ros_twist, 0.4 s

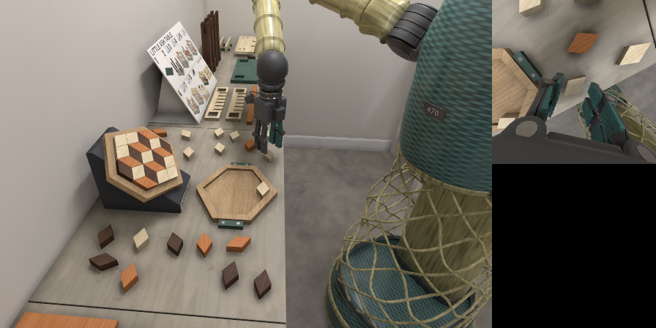R 497 -277 57, 0 1 -100, -98 -22 0, 45. Base. Camera 900 472 584, -33 -74 -58, -92 40 0

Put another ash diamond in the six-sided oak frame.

twist: {linear: {x: 0.001, y: 0.002, z: -0.052}, angular: {x: 0.00, y: 0.00, z: -0.02}}
gripper: {position: 0.045}
cmd_vel: {linear: {x: 0.000, y: 0.000}, angular: {z: 0.000}}
